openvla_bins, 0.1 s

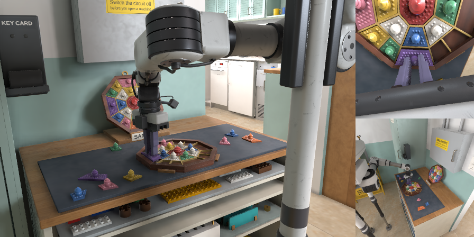R -80 95 923, 2 97 24, 73 15 -67, 15. Base. Camera 365, -3 -97 -24

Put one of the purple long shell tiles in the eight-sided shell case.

128 131 128 128 128 128 1 128 128 128
